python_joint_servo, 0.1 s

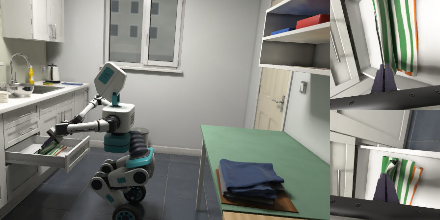R joints 104 31 -123 106 -137 58 8, 610 -144 585, 71 -1 -70, -70 0 -71, 2. L joints 87 30 -101 103 39 -70 -3, 612 99 586, 71 -1 -71, -71 0 -71, 2. Torso joints 23. Base. Camera -413 2005 1353, 5 -98 -20, -100 -6 7
right.servo_j([1.819, 0.539, -2.147, 1.855, -2.392, 1.013, 0.146])
right.gripper.move(0.002)
left.servo_j([1.522, 0.518, -1.764, 1.796, 0.672, -1.224, -0.052])
left.gripper.move(0.002)
torso.move(0.023)
base.move(0.000, 0.000, 0.000)

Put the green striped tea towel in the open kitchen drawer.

right.servo_j([1.799, 0.539, -2.149, 1.862, -2.369, 1.013, 0.140])
right.gripper.move(0.003)
left.servo_j([1.502, 0.521, -1.768, 1.804, 0.694, -1.228, -0.055])
left.gripper.move(0.005)
